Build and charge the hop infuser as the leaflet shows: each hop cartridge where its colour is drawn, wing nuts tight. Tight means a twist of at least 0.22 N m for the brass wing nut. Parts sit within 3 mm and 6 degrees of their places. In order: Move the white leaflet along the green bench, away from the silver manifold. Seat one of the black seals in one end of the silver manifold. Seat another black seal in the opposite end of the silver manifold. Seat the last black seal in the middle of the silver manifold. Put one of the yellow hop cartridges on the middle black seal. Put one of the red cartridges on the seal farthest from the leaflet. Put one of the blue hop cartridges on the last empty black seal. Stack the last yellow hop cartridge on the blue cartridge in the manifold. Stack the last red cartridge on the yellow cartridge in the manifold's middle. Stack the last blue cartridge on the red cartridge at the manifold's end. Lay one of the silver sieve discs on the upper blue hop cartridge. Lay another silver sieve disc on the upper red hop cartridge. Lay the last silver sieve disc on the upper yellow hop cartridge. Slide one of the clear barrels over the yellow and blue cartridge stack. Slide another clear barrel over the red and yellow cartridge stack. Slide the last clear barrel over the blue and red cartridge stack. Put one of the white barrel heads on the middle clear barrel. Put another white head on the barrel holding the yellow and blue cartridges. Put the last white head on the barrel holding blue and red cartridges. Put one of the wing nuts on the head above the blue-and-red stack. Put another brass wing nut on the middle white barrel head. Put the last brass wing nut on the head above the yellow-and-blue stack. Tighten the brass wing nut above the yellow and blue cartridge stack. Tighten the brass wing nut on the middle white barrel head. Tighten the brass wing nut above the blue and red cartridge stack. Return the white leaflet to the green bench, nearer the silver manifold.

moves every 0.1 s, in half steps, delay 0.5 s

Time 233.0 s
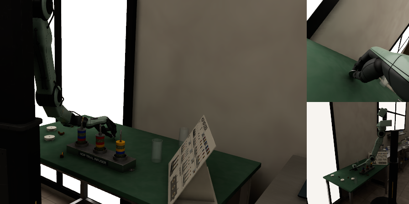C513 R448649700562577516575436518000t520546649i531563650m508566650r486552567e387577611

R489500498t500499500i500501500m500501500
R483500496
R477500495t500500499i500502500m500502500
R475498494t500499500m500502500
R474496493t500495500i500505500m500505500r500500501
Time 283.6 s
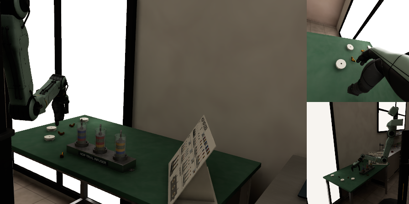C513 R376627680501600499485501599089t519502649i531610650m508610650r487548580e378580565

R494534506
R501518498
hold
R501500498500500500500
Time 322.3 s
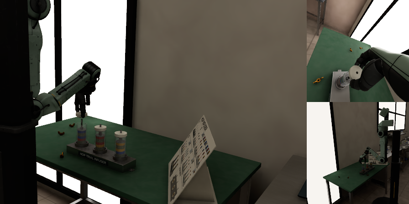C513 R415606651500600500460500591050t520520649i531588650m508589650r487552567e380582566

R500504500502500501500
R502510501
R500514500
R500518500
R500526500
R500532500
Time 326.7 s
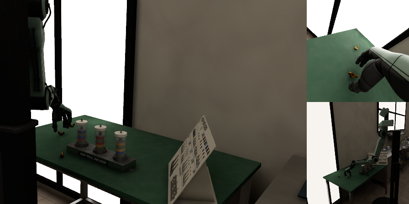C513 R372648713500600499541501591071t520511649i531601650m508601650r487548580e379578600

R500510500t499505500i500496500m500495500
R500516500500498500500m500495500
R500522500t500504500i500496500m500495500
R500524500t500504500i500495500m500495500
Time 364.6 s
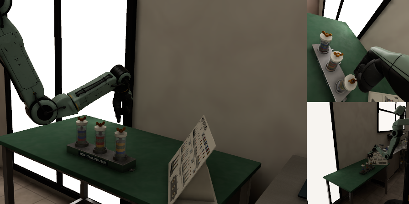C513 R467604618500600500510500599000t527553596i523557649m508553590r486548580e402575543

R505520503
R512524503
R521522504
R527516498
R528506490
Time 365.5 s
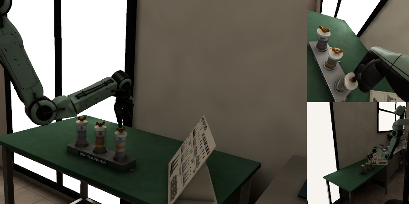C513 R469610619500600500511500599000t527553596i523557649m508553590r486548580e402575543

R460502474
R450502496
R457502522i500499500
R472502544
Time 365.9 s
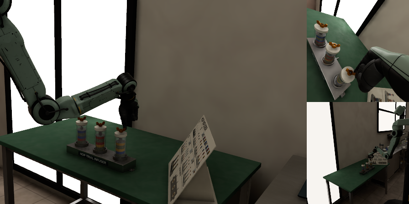C513 R475610614500600500511500599000t527553596i523559649m508553590r486548580e404575542

R499500549
R524500544i500502501
R541500524i500502501
R548500502501500498500i499503501
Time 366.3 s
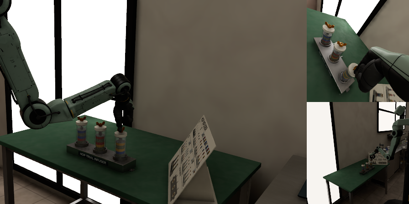C513 R468610608500600500512500599000t527553596i523557649m508553590r486548580e397578538

R541500477i499503501
R524500459
R501498453
R478500457
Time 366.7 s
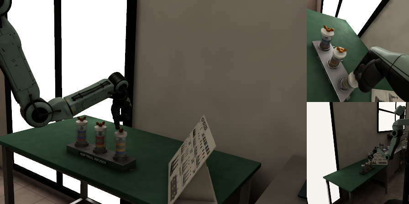C513 R468611618500600499511501599000t527553596i524556648m508553590r486548580e401575543

R460502474i501496499
R450502496
R454502523i501496499
R470502543i500498499
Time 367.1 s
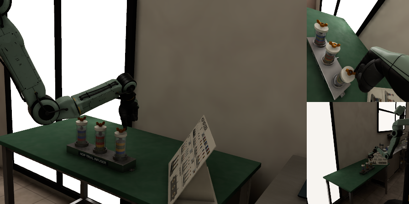C513 R475611614501600500511500599000t527553596i523560650m508553590r486548580e404575542

R498500551
R523500546i500501500
R541500524i499504502
R549500501i499505502
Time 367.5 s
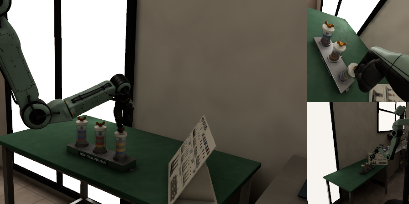C513 R468611608501600500512500599000t527553596i523558649m508553590r486548580e397578537

R541500477
R526500460i499502501
R501500453i500501500
R478500457i500498499
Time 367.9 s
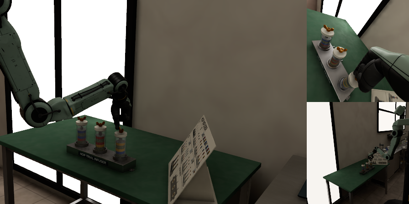C513 R467611617501600499511500599000t527553596i524553647m508553590r486548580e399576541

R458500473i500496499
R450500496i500499500
R456502524i500499500
R472502544
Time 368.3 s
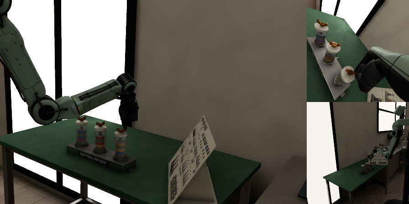C513 R475611614501600500511500599000t527553596i523560650m508553590r486548580e404575542

R499500549i500501500
R524502544
R541502524i499502501
R549498501
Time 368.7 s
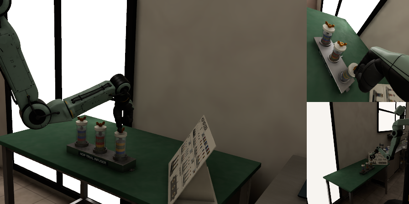C513 R467611609501600500512500599000t527553596i523557649m508553590r486548580e396578538

R541498477
R526500460i499503501
R501500453
R478500457
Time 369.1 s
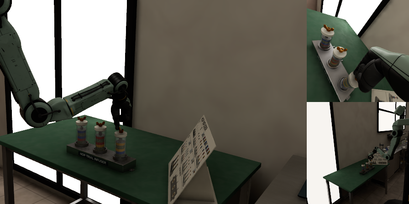C513 R468611618501600500511500599000t527553596i524554648m508553590r486548580e401576543

R460502474
R450502496
R454502523i500497499
R470502543i500498499
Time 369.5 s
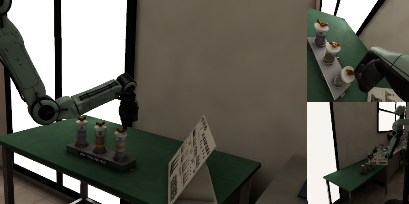C513 R475611614501600500511500599000t527553596i523559649m508553590r486548580e404575542

R496500550
R521500545i500501500
R539502525i500501500
R544500505i500501501
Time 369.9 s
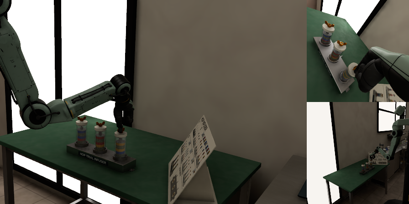C513 R467611608501600500512500599000t527553596i523558649m508553590r486548580e396578538

R535498487i499502501
R525500476
R513500475i499502500
R505500477
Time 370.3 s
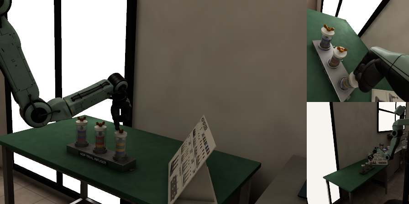C513 R467612617501600500511500599000t527553596i524554647m508553590r486548580e398576541

R499500480i499502500
R495500482
R494502484i500499499
R494502487i500497499
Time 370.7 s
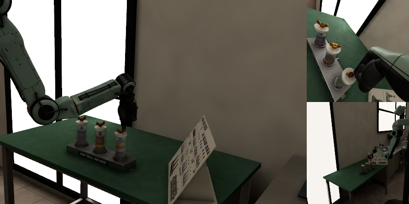C513 R474612616500600500511500599000t527553596i523557649m508553590r486548580e403575543

R495502490i501495498
hold
Ri501493498
Ri501492498
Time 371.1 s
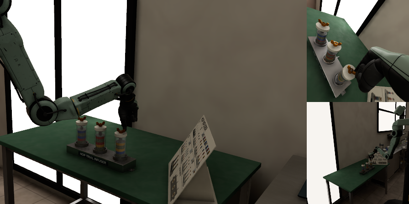C513 R474611613501600500511500599000t527553596i523561650m508553590r486548580e403575541

Ri501492497
hold
R496502495i502489496
R502500508i502488496
R506496520i502487496
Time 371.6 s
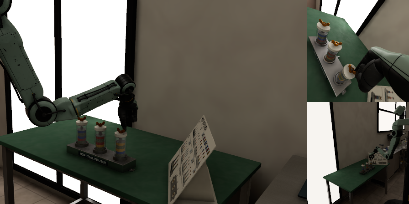C513 R474611612501600500512499599000t527553596i522563650m508553590r486548580e402575540

R504486517i502490496
R500474507
R497464501i501496498
R491458503500504500500i500501501
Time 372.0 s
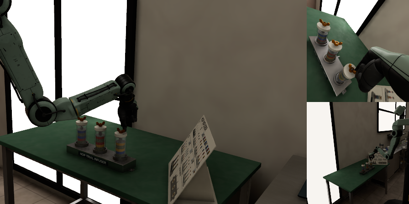C513 R474611612501600500512500599000t527553596i522564651m508553590r486548580e402576540

R473466516500512500500i499504502
R452478531500520500500
R431488541500528500500i499503501
R417494549500534500500
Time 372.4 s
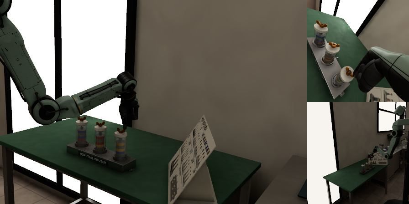C513 R475608615501600500512500599000t527553596i524551646m508553590r486548580e404574543

R413500551500536500500
R413504551500534500500
R422510547500530500500
R434514541502528501500
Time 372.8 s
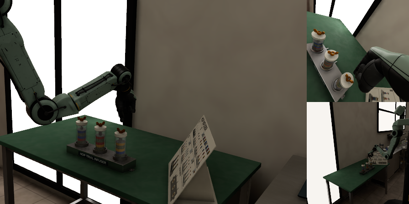C513 R469601618501600500520500598000t527552597i524555648m508553590r486548580e401575543

R454516527502520501500
R474514514500512500500
R491508506
R497504501
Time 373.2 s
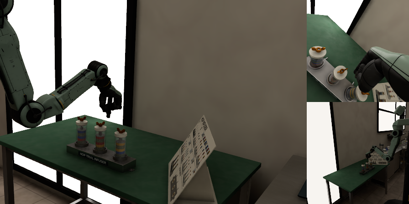C513 R450601629501600499545500589000t527553596i523558649m508553590r486548580e388579543

hold
R501500498
hold
hold
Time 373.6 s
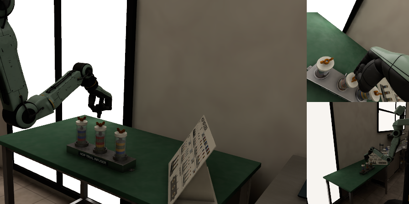C513 R440604636501600499559500580000t527553596i523558649m508553590r486548580e382580542

R503510502502500501500
R508522505
R515526507
R520524506
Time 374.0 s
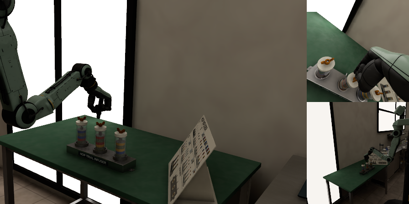C513 R439604636501600499559500580000t527553596i523558649m508553590r486548580e382580542

R526516500
R528506490
R526500474
R521500459
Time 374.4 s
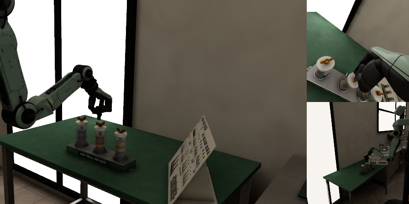C513 R440607636500600500559500580000t527553596i523558649m508553590r486548580e382580542

R501500453
R479500455
R460500474
R450502496i501497499
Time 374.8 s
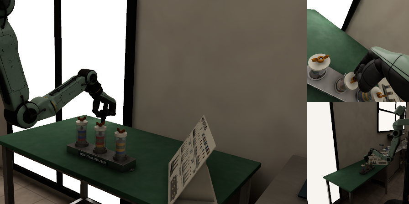C513 R446610636500600500559500580000t527553596i523558649m508553590r486548580e384579542

R457502522i501496499
R473500542i501496499
R499500549
R520502546
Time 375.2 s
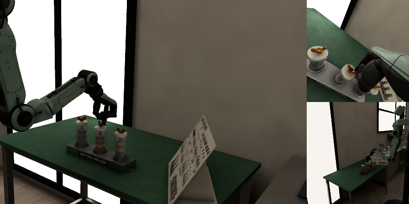C513 R446610627500600501559499580000t527553596i523560650m508553590r486548580e381581536

R539500528i499501500
R548500502i499502501
R541500477
R527498458i499503501
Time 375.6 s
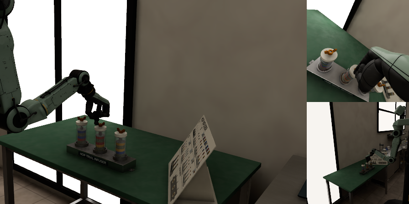C513 R438610630500600500560500580000t527553596i524556648m508553590r486548580e378581536

R502498452
R479500455
R460502474
R452502498i500497499
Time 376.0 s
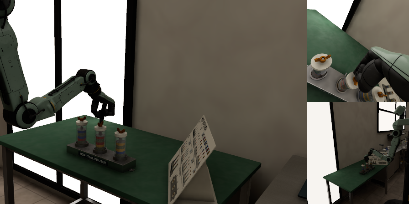C513 R446611636500600500559500580000t527552597i523556648m508553590r486548580e384580542

R457502522i500496499
R470502543i500496499
R496500550
R523500546
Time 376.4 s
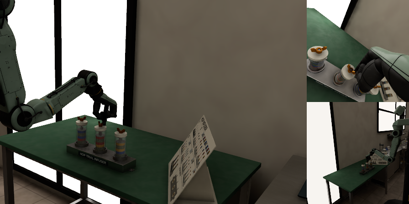C513 R446611627500600501559499580000t527553596i523561650m508553590r486548580e381581536

R540500526
R548500502i499503501
R543500478i499504501
R527500458
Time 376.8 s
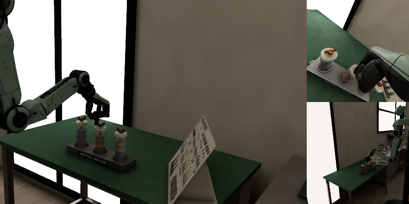C513 R438611632500600500560500580000t527553596i524555648m508553590r486548580e379581538

R502500452i499503501
R479500455500500500500
R460500474i499503501
R450502496i499500500
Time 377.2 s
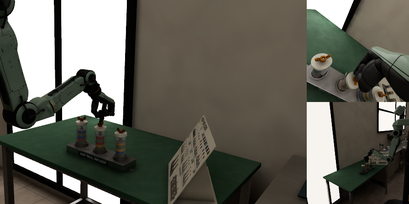C513 R445611636500600500559500580000t527553596i524554648m508553590r486548580e383580542

R457502522i500497499
R468502546
R494502553i500496499
R519502548i500499500
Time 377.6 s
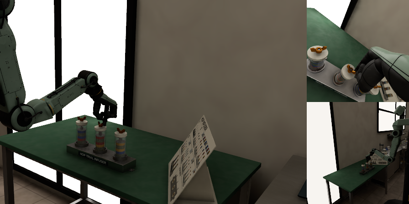C513 R446611627500600501559499580000t527553596i522562650m508553590r486548580e381581536

R539500528i500499500
R550498504i500499500
R543498478i500501500
R526500460
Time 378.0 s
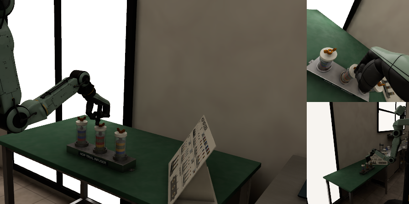C513 R438611630500600500560500580000t527553596i523559649m508553590r486548580e378581535

R501500453
R479500455i499502500
R461502472
R451502495
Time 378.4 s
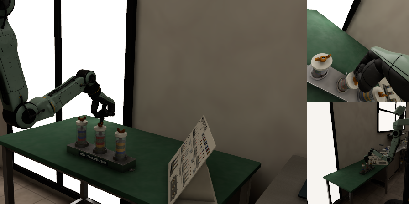C513 R445611636500600500559500581000t527553596i523555648m508553590r486548580e383580542

R457500522i499502501
R472500544
R498502551
R521500545i499502501
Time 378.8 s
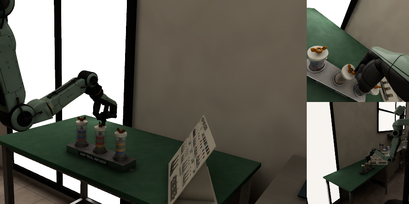C513 R446611627500600501559500580000t527552597i523557649m508553590r486548580e381581536

R538500527
R544500505i499503501
R536500485i499502501
R522498476
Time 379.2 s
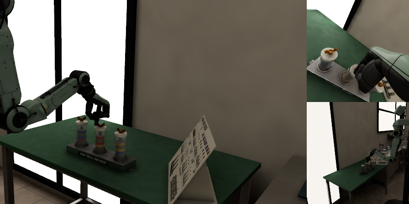C513 R438611630500600500560500580000t527552597i523557649m508553590r486548580e378581535

R513500475i500502500
R505500477i500501500
R499500480
R495502482
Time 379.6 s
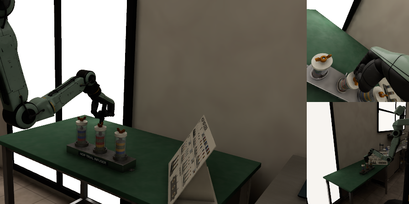C513 R444612636500600500559500581000t527553596i523557649m508553590r486548580e383580542

R494502487
R495502490i500496499
hold
hold
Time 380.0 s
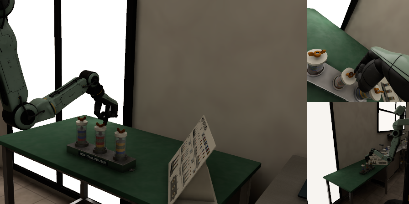C513 R448611631500600501559500580000t527553596i523562650m508553590r486548580e383580539

Ri501493498
hold
Ri501492497
Ri501491497
